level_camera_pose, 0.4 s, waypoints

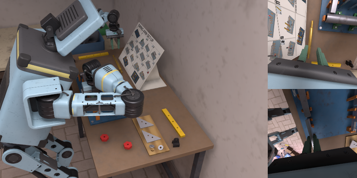R -187 928 1138, 0 100 0, 94 0 33, 8. L -106 887 1663, 4 100 -7, -98 3 -20, 29. Base. Camera 1036, 1 60 80, 100 -2 0
R453732534500600500594500533008 L474722666504600493402503480029 B500500500

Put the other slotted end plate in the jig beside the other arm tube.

R453733535500600501594500533000 L473732676499600500405499469029
